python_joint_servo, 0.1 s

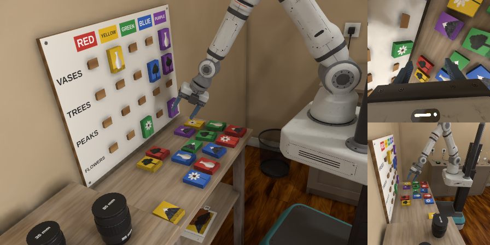R joints -29 28 122 11 -3 67, 546 271 911, 47 25 -84, -62 -59 -52, 72. Torso joints 500. Camera -200 1028 1436, 62 -63 -47, -74 -66 -9
arm.servo_j([-0.514, 0.496, 2.137, 0.195, -0.057, 1.162])
arm.gripper.move(0.072)
torso.move(0.500)

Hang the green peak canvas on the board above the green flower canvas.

arm.servo_j([-0.523, 0.530, 2.089, -0.001, 0.080, 1.483])
